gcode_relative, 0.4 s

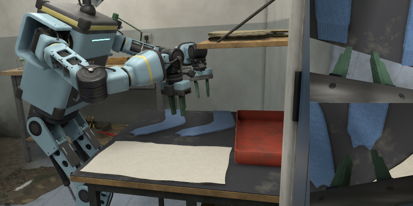R 545 -166 871, 8 4 -100, 89 -45 5, 36. L 591 157 868, 12 -7 -99, -99 -6 -12, 36. Base. Camera 799 -1216 1175, -30 92 -24, 95 30 -5

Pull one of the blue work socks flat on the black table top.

T1 G91 G1 X17.8 Y42.9 Z-46.1 A0.9 B-2.0 C-18.5 S35.8
T2 G91 G1 X55.4 Y-18.1 Z-46.6 A-1.9 B1.7 C2.8 S35.6
M100 (base) 0.1 -0.3 0.0
